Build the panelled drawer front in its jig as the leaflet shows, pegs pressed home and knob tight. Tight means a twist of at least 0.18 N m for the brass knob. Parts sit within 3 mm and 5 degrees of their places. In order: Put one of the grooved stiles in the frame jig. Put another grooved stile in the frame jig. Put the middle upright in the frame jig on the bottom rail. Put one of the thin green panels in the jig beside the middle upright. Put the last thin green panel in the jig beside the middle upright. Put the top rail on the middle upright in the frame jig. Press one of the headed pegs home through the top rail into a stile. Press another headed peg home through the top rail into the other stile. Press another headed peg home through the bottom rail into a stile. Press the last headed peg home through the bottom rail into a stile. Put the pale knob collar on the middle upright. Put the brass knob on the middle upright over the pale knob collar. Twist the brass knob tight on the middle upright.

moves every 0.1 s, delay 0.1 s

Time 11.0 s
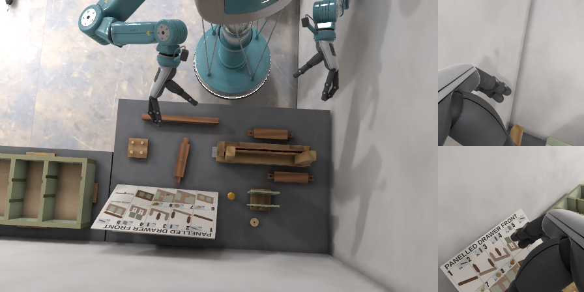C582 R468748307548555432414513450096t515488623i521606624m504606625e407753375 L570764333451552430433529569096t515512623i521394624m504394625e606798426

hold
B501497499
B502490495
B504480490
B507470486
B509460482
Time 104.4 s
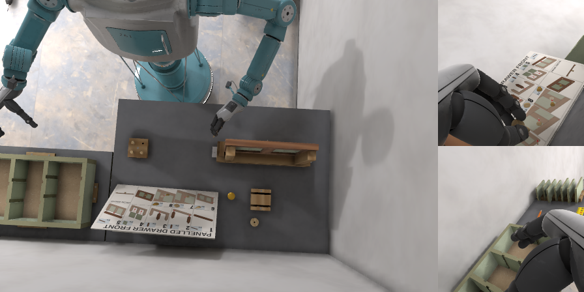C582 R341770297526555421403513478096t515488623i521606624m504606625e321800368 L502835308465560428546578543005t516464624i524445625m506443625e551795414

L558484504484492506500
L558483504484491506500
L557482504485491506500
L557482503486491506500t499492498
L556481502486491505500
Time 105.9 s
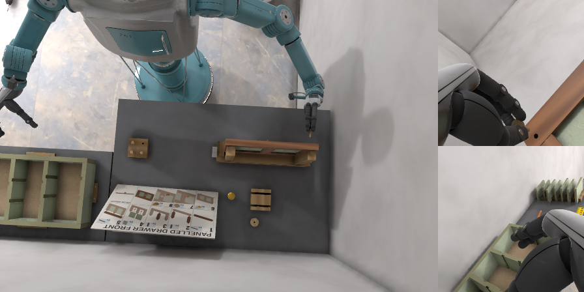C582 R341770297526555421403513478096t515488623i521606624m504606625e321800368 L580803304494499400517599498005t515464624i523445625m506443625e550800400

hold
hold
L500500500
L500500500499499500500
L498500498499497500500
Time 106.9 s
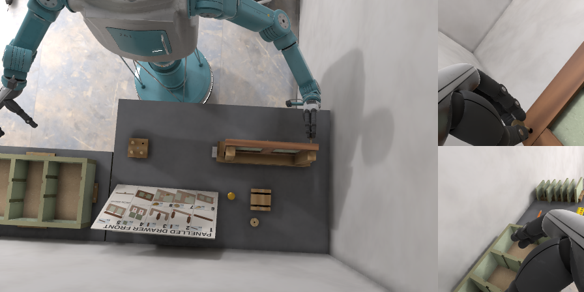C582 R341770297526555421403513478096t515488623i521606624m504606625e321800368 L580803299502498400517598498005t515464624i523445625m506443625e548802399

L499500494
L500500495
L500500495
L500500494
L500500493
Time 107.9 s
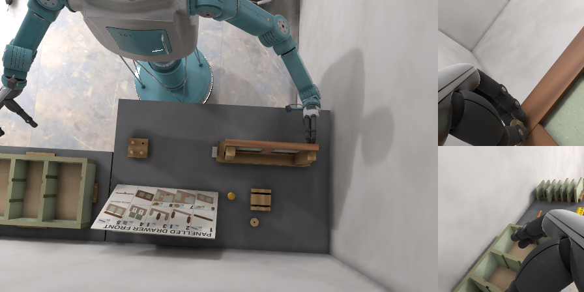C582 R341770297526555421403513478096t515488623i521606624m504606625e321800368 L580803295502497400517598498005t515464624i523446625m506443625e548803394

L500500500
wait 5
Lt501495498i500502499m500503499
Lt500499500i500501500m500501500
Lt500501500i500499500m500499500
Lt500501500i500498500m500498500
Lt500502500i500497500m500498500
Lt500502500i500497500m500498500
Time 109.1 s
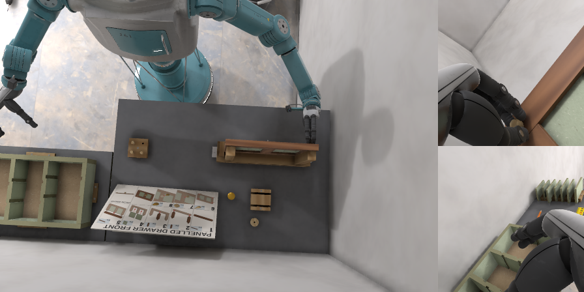C582 R341770297526555421403513478096t515488623i521606624m504606625e321800368 L579803295502498400517598498009t515466624i524444625m506441625e548802395

Lt500503500m500498500
hold
L500500502
L501499510t500502500
L501499515t500496500i500503500m500504500
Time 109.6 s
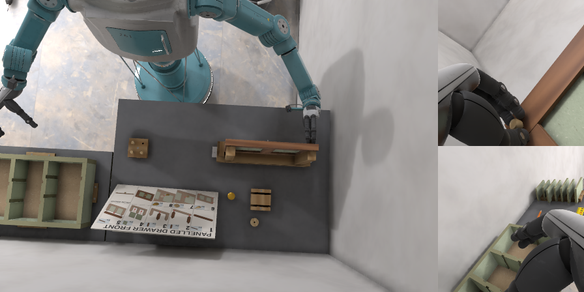C582 R341770297526555421403513478096t515488623i521606624m504606625e321800368 L580803296502498400517598498014t515469624i524441625m506439625e548802396

L501499512i500504500m500505500
L501500506m500505500
L500500501t500496500i500504500m500505500
L500500499i500504500m500505500
L500500497t500496500i500504500m500505500
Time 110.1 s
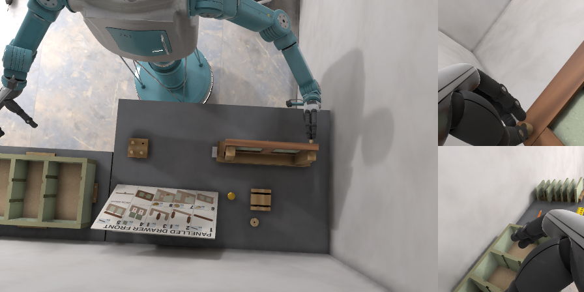C582 R341770297526555421403513478096t515488623i521606624m504606625e321800368 L580803300502498400517598498003t515464624i524446625m506445626e549802399

L500500496t500496500
L499500495t500496500
L499500494t500496500
L499500492t500495498i499503499m500502499
L499501490t502482492i497509496m499508496
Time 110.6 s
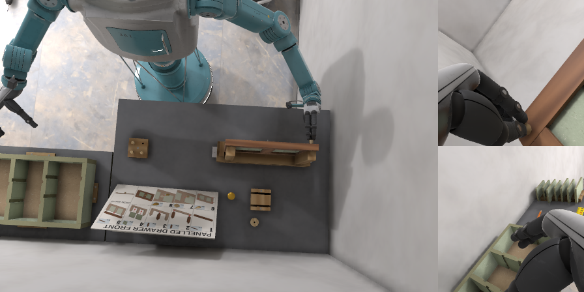C582 R341770298526555421403513478096t515488623i521606624m504606625e321800368 L580802298502497400517598498000t515459624i524449625m506450624e548802398

L499501489t504471486i496515494m499513493
L499500490t504473487
Lt503480491i496510496m500509496
L499497496t502487495i495505498m500505498
L499496501t501492497i497503498m501502499
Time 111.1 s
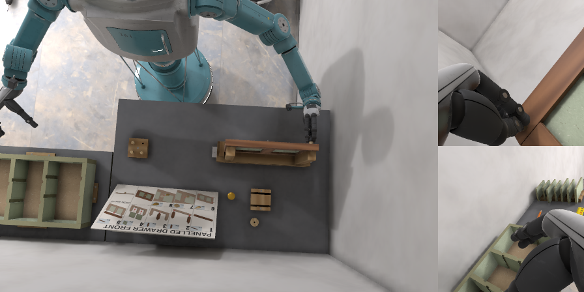C582 R341770297526555421403513478096t515488623i521606624m504606625e321800368 L580803296502498400517599499000t515454622i524453625m505455623e548802396

L500497506t502494498i498503498m501501499
L500498510t501501499i500498499m501494500
L501499511t499511501i501489501m501486501
L501499507t499517502i501490500m500485502
L500500502i501489500m500487502
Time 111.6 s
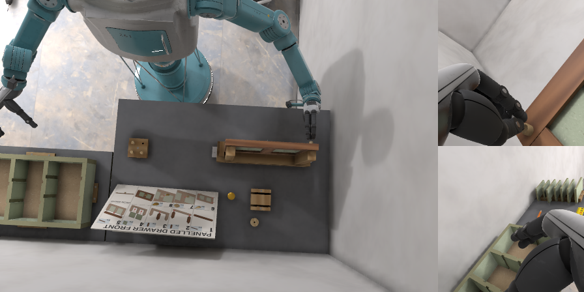C582 R341770297526555421403513478096t515488623i521606624m504606625e321800368 L580802300502498400517598498006t515463623i525442626m506442624e549802400

Li499494500
hold
L500500504
L499501513
L492503519500503499500t500502500i500498500m500497500
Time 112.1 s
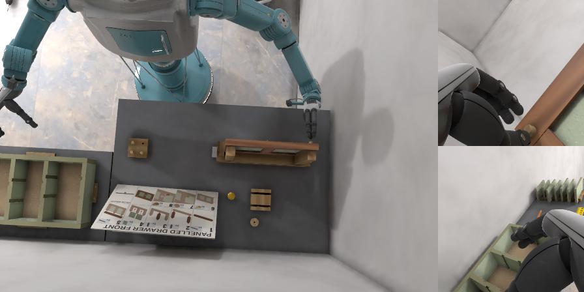C582 R341770297526555421403513478096t515488623i521606624m504606625e321800368 L580802301502498400517598498020t515471624i524436626m506436625e548802402

L478505516501508497500
L464508509501513495500
L452511505501516494500
L446512504502518493500
L443514504503518492500
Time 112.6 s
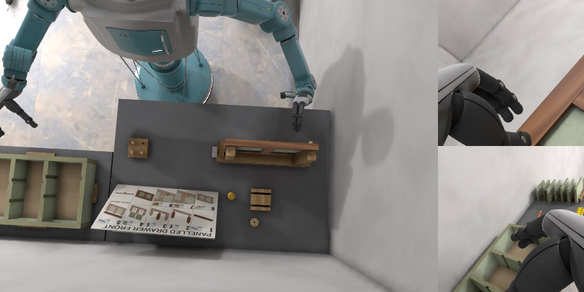C582 R341770297526555421403513478096t515488623i521606624m504606625e321800368 L559807308479501402525597496024t515472624i524434626m506433625e549801408

L444516505505517491500
L444518505506517490500
L445519505506516489500
L445520505507516489500
L445521505508515488500
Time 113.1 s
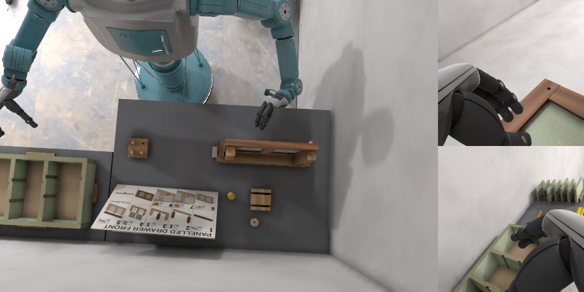C582 R341770297526555421403513478096t515488623i521606624m504606625e321800368 L532816311456514412539592495024t515472624i524434626m506433625e550798410

L445521505508515487500
L445521505508515487500
L445522505508514487500
L445522504508514487500
L445521503509514486500
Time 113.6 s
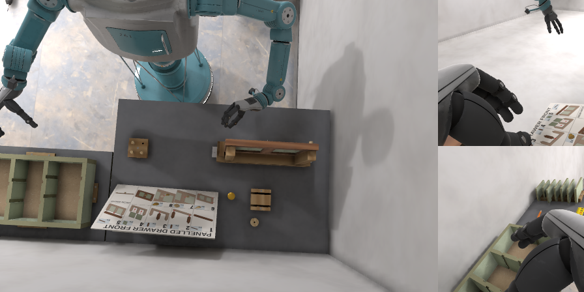C582 R341770297526555421403513478096t515488623i521606624m504606625e321800368 L502829314441538429557582495024t515472624i524434626m506433625e553796405

L444521501509514485500
L443520499510513485500
L443517497510513484500
L443515493511513483500
L444512489511512482500
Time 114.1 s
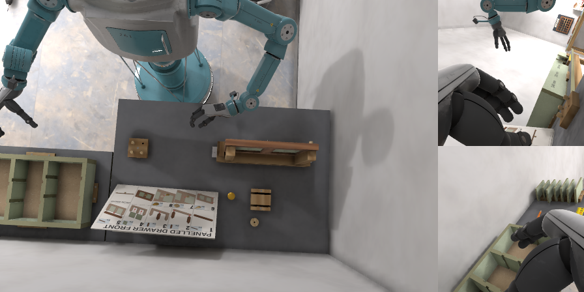C582 R341770297526555421403513478096t515488623i521606624m504606625e321800368 L472840315439564453575565491024t515472624i524434626m506433625e552796386

L445508485511511481500e481498439
L446505481511510480500e472496434
L448501475511509479500e464488428
L450497469511508477500e454481426
L450495465511507476500e439478429
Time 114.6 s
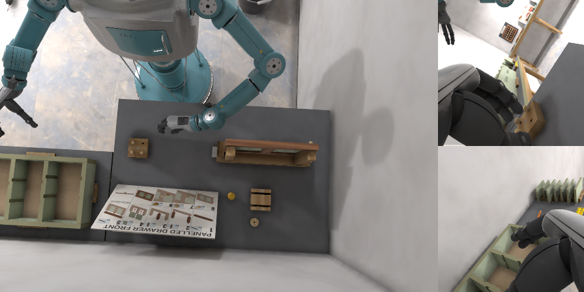C582 R341770297526555421403513478096t515488623i521606624m504606625e321800368 L444844306460589478591538485024t515472624i524434626m506433625e535792351

L449495462512506475500
L454499465511505477500
L461504470509505480500
L472510480506504486500
L486515491
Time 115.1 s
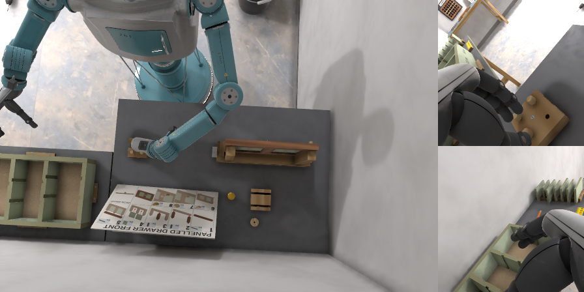C582 R341770297526555421403513478096t515488623i521606624m504606625e321800368 L421846289499600500598501478024t515472624i524434626m506433625e495783328

L496516498
L501509500500500500500
hold
hold
hold
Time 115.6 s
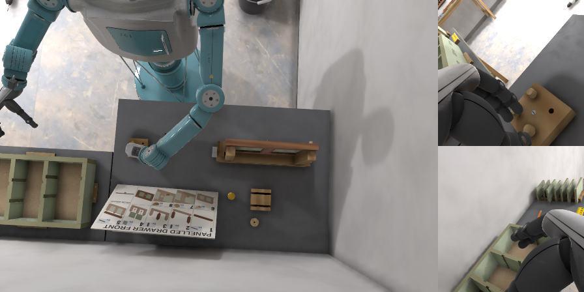C582 R341770297526555421403513478096t515488623i521606624m504606625e321800369 L420850289500600500597500478024t515472624i524434626m506433625e491784328

L500508499
L499515499499499500500
L499517499
L500514500
L500508500
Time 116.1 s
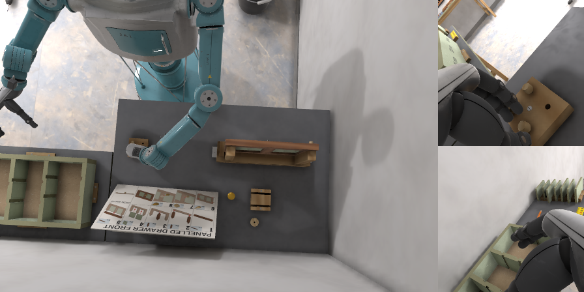C582 R341770297526555421403513478096t515488623i521606624m504606625e321800369 L420855288500600500598500479024t515472624i524434626m506433625e489787330

L500503500
hold
Lt500497500i500504500m500502501
Lt500495500i500506500m500504501
Lt500495500i500506500
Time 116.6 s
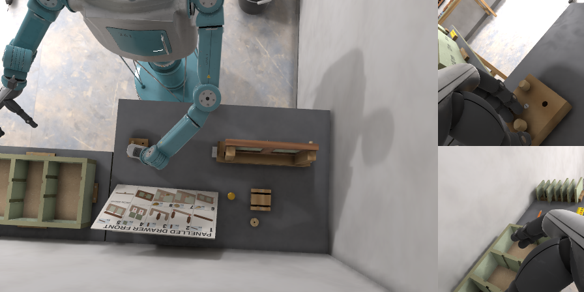C582 R341770297526555421403513478096t515488623i521606624m504606625e321800369 L420856288500600499598500479020t515471624i524436626m506436625e488787330

Lt500496500i500506500m500505500
Lt500496500i500506500m500505500
Lt500496500i500506500m500505500
Lt500496500i500507500m500505500
Lt500498499i499502499m500501499
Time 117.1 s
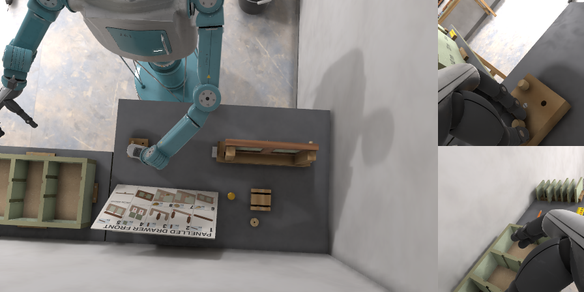C582 R341770297526555421403513478096t515488623i521606624m504606625e321800369 L420857288500600499598500479007t515466625i524444626m506442626e488787330

Lt501494498i499503498m500502498
Lt501490496i498503497m500504497
Lt501490497i499504498
Lt501490497i499505498m500505498
Li499506498
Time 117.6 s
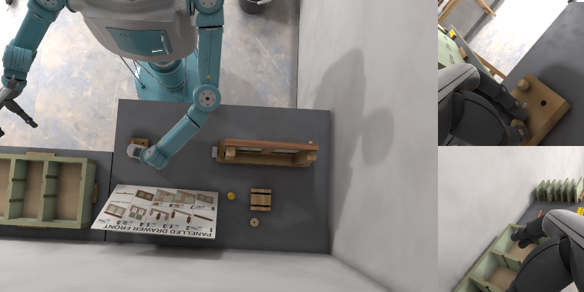C582 R341770297526555421403513478096t515488623i521606624m504606625e321800369 L420857288500600499598500479005t515464624i524445625m506442625e488787330

hold
hold
L500490500
L501481500499501501500
L507479504495502505500
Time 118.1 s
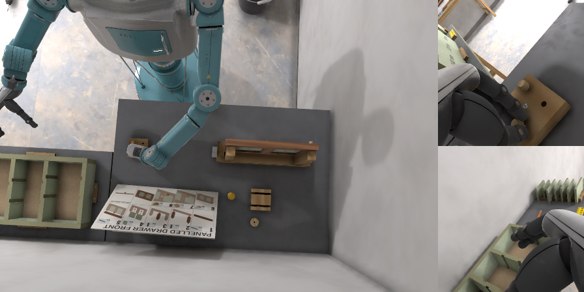C582 R341770297526555421403513478096t515488623i521606624m504606625e321800369 L420854288500600499598500478005t515464624i524446625m506442625e491786329

L513484510491503509500
L521493515487505514500
L526501518483506517500
L531503518481505519500
L536499516479502518500
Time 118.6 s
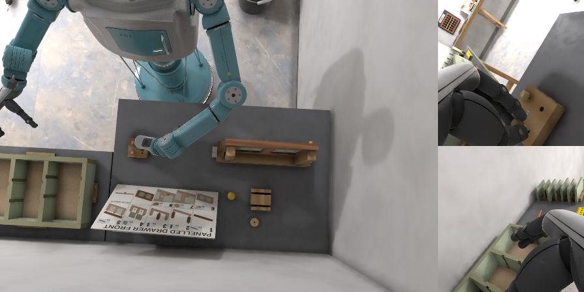C582 R341770297526555421403513478096t515488623i521606624m504606625e321800369 L430849295474593474593517468005t515464624i524446625m506442625e519791339

L542492512478498516500
L546486509479494515500
L549481504480490514500
L550478501481487512500
L549475499481486511500
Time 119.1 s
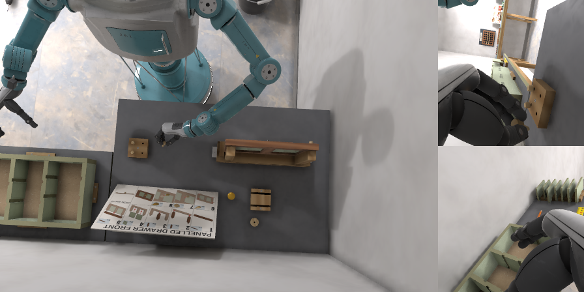C582 R341770297526555421403513478096t515488623i521606624m504606625e321800369 L451841297459571442591528470005t515464624i524446625m506442625e545794365

L547473498482486510500
L547473500483486508500
L547473503483486506500
L547473506482487504500
L547473510482488502500
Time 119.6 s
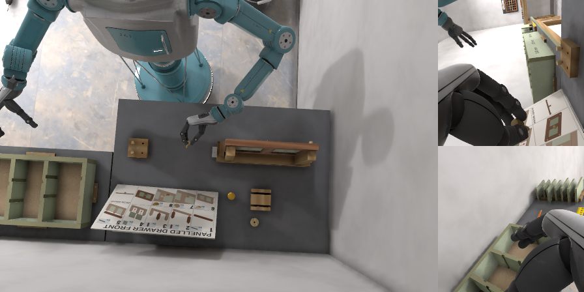C582 R341770297526555421403513478096t515488623i521606624m504606625e321800369 L476826297468542415593533482005t515464624i524446625m506442625e552798394

L546474515482489500500e487513558
L545474519483489498500e483511556
L544474522483490495500
L543475522483491494500
L539477515485492494500
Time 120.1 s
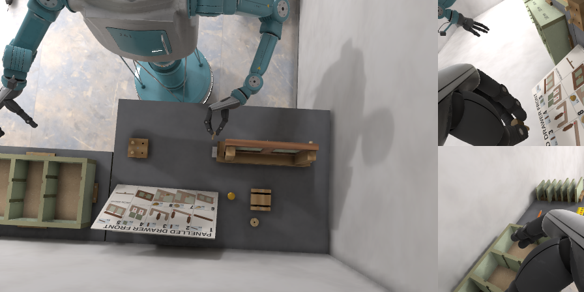C582 R341770297526555421403513478096t515488623i521606624m504606625e321800368 L499810306485514402596524489005t515464624i524446625m506442625e545801421

L533481505487493495500
L520489493492496497500
L508496486
L501499488
hold
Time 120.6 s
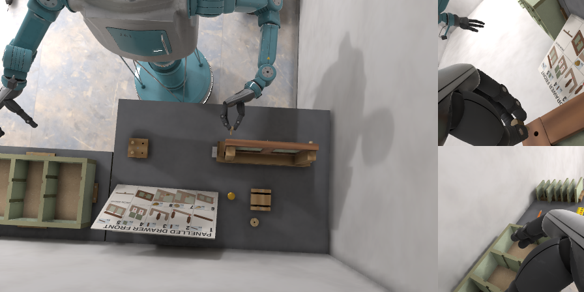C582 R341770297526555421403513478096t515488623i521606624m504606625e321800368 L511802305493500400598517493005t515464624i524446625m506442625e542803421

hold
hold
L500501500499499500500
L500502499496498501500
L500503497494498501500
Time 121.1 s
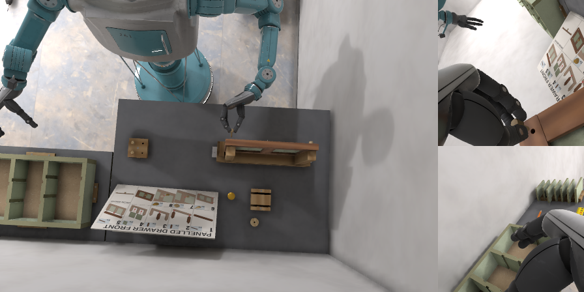C582 R341770297526555421403513478096t515488623i521606624m504606625e321800368 L511803305494499400598517494005t515464624i524446625m506442625e541805422

L500503496495498501500
L499502495
L499501495
L500500495
L500500494
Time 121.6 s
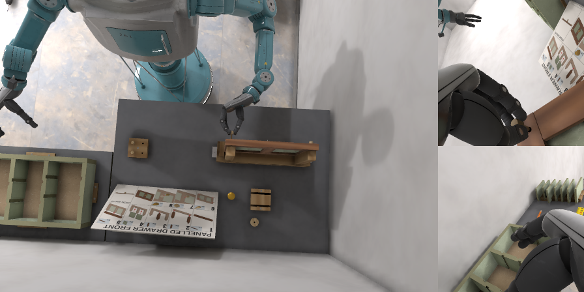C582 R341770297526555421403513478096t515488623i521606624m504606625e321800368 L511803302496493400598518495005t515464624i524446625m506442625e538808419

L500500494
L500500495
L500500495
L500500493
L500500492i499504499
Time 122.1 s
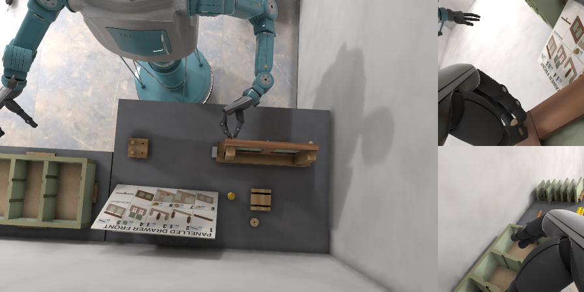C582 R341770297526555421403513478096t515488623i521606624m504606625e321800368 L510803300496493400598518495004t515464624i524446625m506442625e538809417

L500500492
L500500494
L500500500
hold
hold
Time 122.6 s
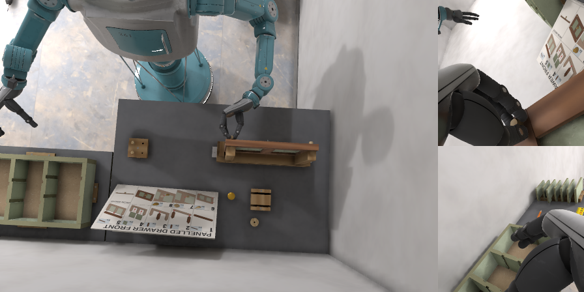C582 R341770297526555421403513478096t515488623i521606624m504606625e321800368 L510803299496493400598518495004t516464624i524446625m506442625e539809416

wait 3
Lt500494498i499503499m500504499
Lt500498500i500501500m500501500
Lt500501500i500499500m500499500
Lt500501500i500499500m500499500
Lt500502500i500498500m500498500
Lt500502500i500497500m500498500
L501500500t500502500i500497500m500497500
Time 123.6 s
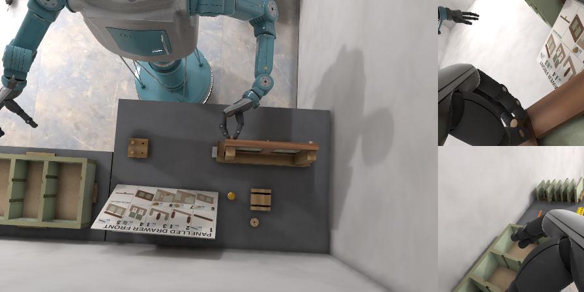C582 R341770297526555421403513478096t515488623i521606624m504606625e321800368 L510803298496493400598518495010t515467624i525443626m506439625e539809416

Lt500501500
Li500495500m500500499
Li499496500m500501500
L499500502
L499499508
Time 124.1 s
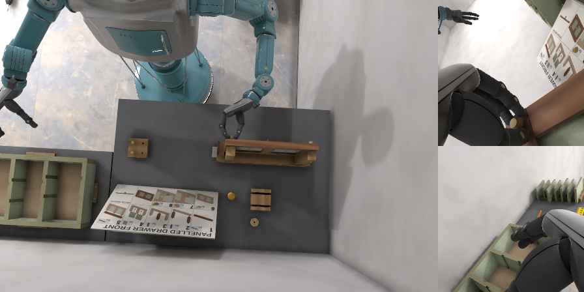C582 R341770297526555421403513478096t515488623i521606624m504606625e321800368 L510803299496493400598518495014t515468624i524438626m506439625e539809416

L499499514t500497500i500504500m500503500
L500499512t500496500i500506500m500505500
L500499507t500496500i500506500m500505500
L500500502t500496501i500506500m500505500
Lt500496501i500506500m500505500
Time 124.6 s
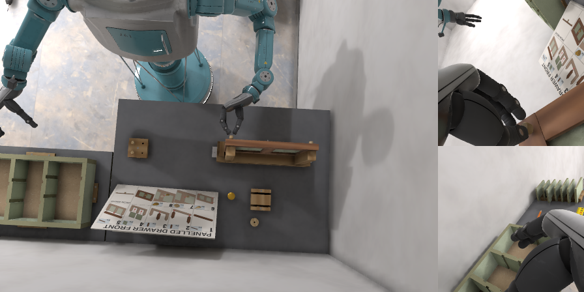C582 R341770297526555421403513478096t515488623i521606624m504606625e321800368 L510803303496493400598518495004t515463624i524445626m506444626e538808421

L500500498t500495500m500505500
L500500496i500504499m500502499
L500500494t501488496i498507497m500506497
L500500493t502478490i497511495m499510494
L499500493t502477490i497511495m499510495
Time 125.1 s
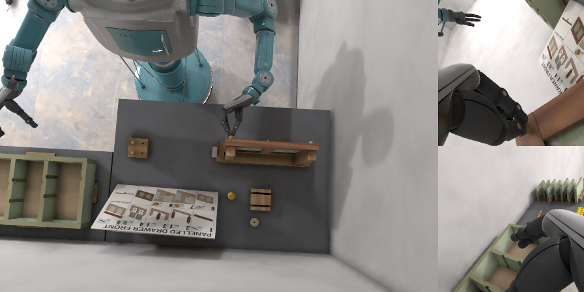C582 R341770297526555421403513478096t515488623i521606624m504606625e321800368 L510803301496493400598518495000t515457624i524451625m506450624e538808419

L499500492t502485494i498508497m499506497
L499500491t501491497i498505499m500503499
L499500490t501496498i498502499m500501500
hold
L500500496t501495498
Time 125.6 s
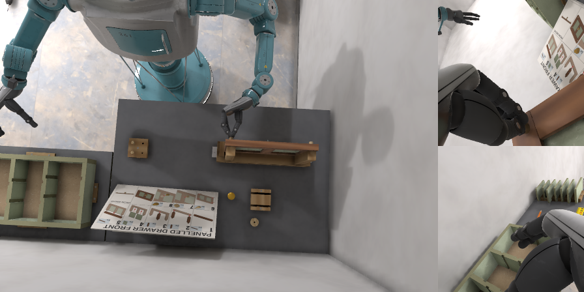C582 R341770298526555420403513478096t515488623i521606624m504606625e321800368 L510803300496493400598518495000t515458623i524450625m506451623e539809417

L500500500
L500500505i499503499
L501500510t500499500i500499501m500496501
L501499512t500507501i501491501m500490501
L500500508t500512501i500491499m500486501
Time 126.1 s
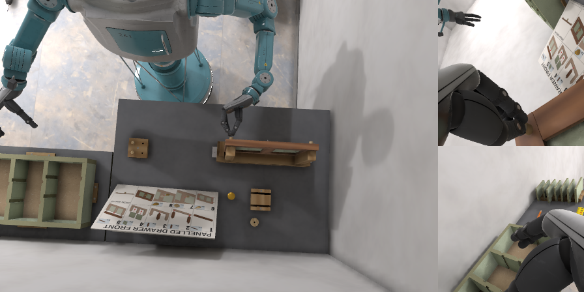C582 R341770297526555421403513478096t515488623i521606624m504606625e321800368 L510803303496493400598518495000t515459624i524448626m506447625e538808420

Lt500512500i500489499
L500500500i500491500
Lt500503500
L500500502i500498500
L499501510
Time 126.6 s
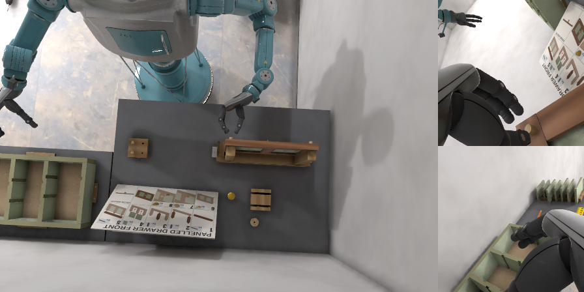C582 R341770297526555421403513478096t515488623i521606624m504606625e321800368 L510803304496493400598518495020t515471624i524436625m506436625e538808422

L495503516502500502500t500502500i500498500m500498500
L482509509509501507500
L469514496515503513500
L459518486520504516500
L455520482523503518500
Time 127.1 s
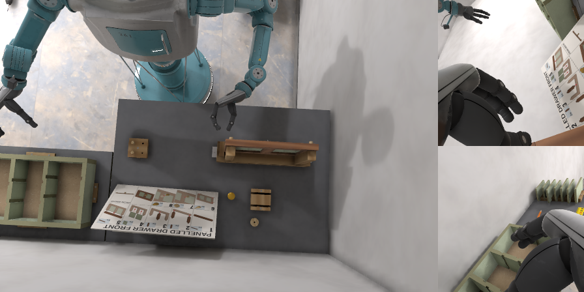C582 R341770297526555421403513478096t515488623i521606624m504606625e321800368 L498809305493512401594534497024t515473624i524434625m506434625e540806421

L455519483524502517500
L456517485525500516500
L457516487526498515500
L459515489527496514500
L461514490528495513500
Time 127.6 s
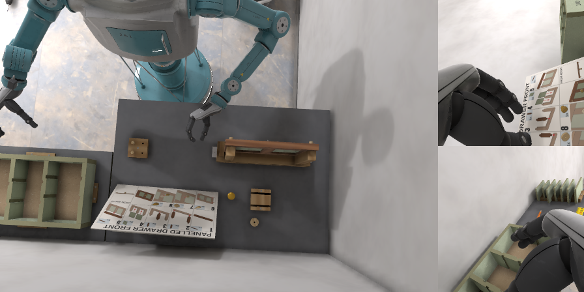C582 R341770297526555421403513478096t515488623i521606624m504606625e321800368 L473820298485554417578558524024t515473624i524434625m506434625e550801396

L463513490528494512500
L464512491528494510500
L464511492528494510500
L464511493528494509500
L462511493528492509500
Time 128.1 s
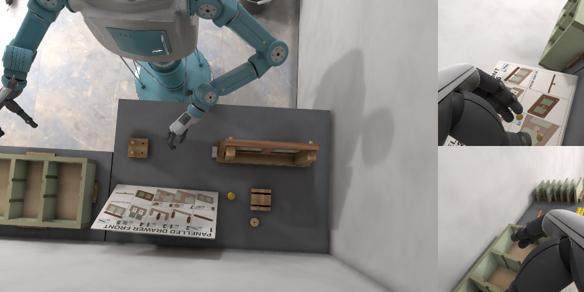C582 R341770297526555421403513478096t515488623i521606624m504606625e321800368 L456827295481583447564551557024t515473624i524434625m506434625e543801371

L461512494527490509500
L459512495526488508500
L457513497524485505500
L456513499522481503500
L456512503518478499500
